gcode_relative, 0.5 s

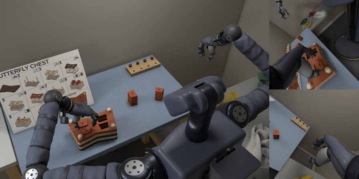R 418 -451 253, 0 0 -100, 100 -9 0, 32, tips 15 23 124, 23 70 126, 6 71 125, -10 40 66, -22 39 60. L 476 206 126, 0 0 -100, 24 97 0, 51, tips 15 -14 124, 23 -79 126, 6 -80 125, -10 -41 62, -22 -39 56. Base. Camera -297 500 1147, 57 -42 -71, -58 -81 1

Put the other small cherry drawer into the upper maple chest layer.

T1 G91 G1 X7.6 Y19.1 Z-10.8 A0.0 B0.0 C3.9 S54.6
T1 M100 (thumb) 0.0 -12.0 0.0
T1 M100 (index) 0.0 11.4 -0.3
T1 M100 (middle) 0.0 10.9 0.0
T2 G91 G1 X-1.8 Y7.5 Z12.2 A0.2 B-0.1 C5.6 S49.9
T2 M100 (thumb) -0.2 -0.9 0.0
T2 M100 (ring) 0.1 0.1 1.9
T2 M100 (little) -0.4 -0.8 2.3
